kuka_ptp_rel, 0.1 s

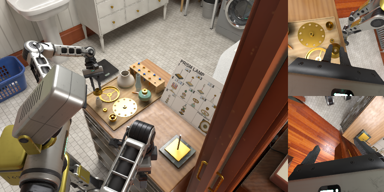R joints 133 30 -102 95 -52 98 -117, 388 -110 399, 0 0 -100, 0 100 0, 110. L joints 65 127 -93 103 -45 76 -114, 156 493 154, 15 -55 -83, -96 -26 0, 23. Torso joints 444. Base. Camera 378 -453 1151, 3 66 -75, 100 -5 0

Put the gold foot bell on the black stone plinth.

L: PTP_REL {A1 -0.86, A2 -1.80, A3 3.40, A4 2.48, A5 -0.20, A6 -1.36, A7 4.96}
L: GRIP(14.5)
